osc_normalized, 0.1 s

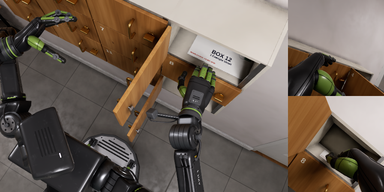R 434 -295 1383, 53 7 -84, 84 12 54, 14, tips 54 74 95, 20 98 126, 4 107 125, -12 107 122, -27 100 104. L 321 70 1533, 30 -92 -25, -89 -17 -42, 96, tips 15 12 123, 21 -106 124, 4 -106 125, -13 -107 122, -28 -104 102. Camera 112 -298 2163, 26 15 -95, 48 -88 -1

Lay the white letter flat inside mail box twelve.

[0.103, -0.035, -0.043, 0.013, 0.007, -0.028, 0.75, 0.018, 0.004, -0.020, 0.006, 0.018, -0.006, 0.000, 0.000, 0.000, 0.000, 0.000, 0.000, 0.000, 0.000, 0.000, -0.003, 0.000, 0.001, 0.000, 0.000, 0.000, -1.00, 0.000, 0.000, 0.000, 0.000, 0.000, 0.000, 0.000, 0.000, 0.000, 0.000, 0.000, 0.000, 0.000, 0.000, 0.000]
